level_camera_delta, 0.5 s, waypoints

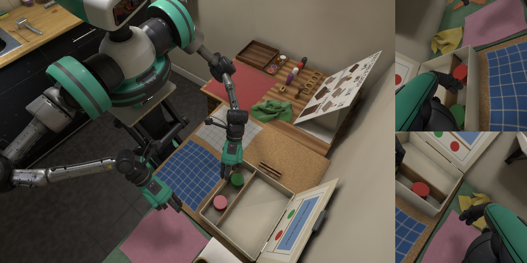R -156 751 217, 0 100 1, 78 1 -63, 88, tips 15 -5 125, 24 99 125, 6 99 125, -10 40 66, -21 39 60. L 64 812 362, 1 100 1, 22 -1 98, 88, tips 15 5 124, 24 -98 125, 7 -98 126, -10 -40 66, -22 -39 59. Base. Camera 926, -6 84 55, 100 7 0

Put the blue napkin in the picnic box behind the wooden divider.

R505585575499502500499t500500500i500500500m500499500r500500500l500500500 L460520530500455501499t500500500i500500500m500500500r500500500l500500500 B500500500
